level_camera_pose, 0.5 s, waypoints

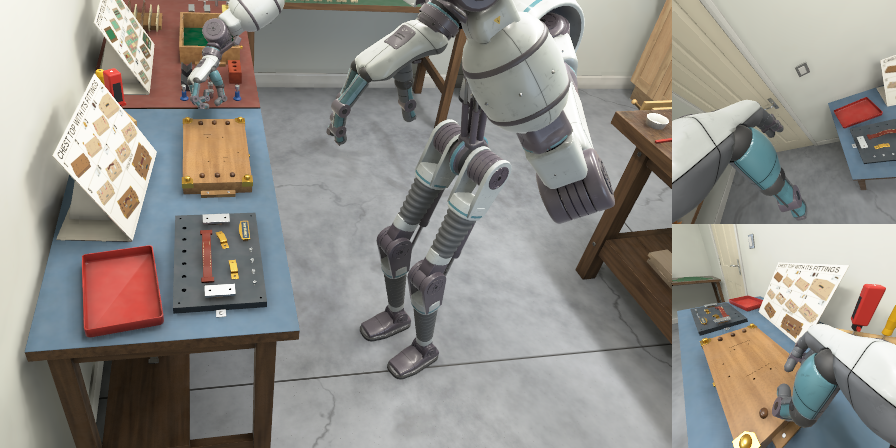R -305 1007 1748, 33 85 -40, -69 -7 -72, 13, tips 24 35 133, 26 81 135, 9 54 93. L 112 491 859, 0 100 0, 86 0 51, 119, tips 21 14 152, 30 -130 154, 6 -130 154. Base. Camera 1906, 6 64 77, 99 -10 0
R424752687533585460431493428013t500500500i500500500m500500500 L528623465500600500586500551119t500500500i500500500m500500500 B500500500

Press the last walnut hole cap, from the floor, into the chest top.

R424750687534585460431493428013t500502500i500499500
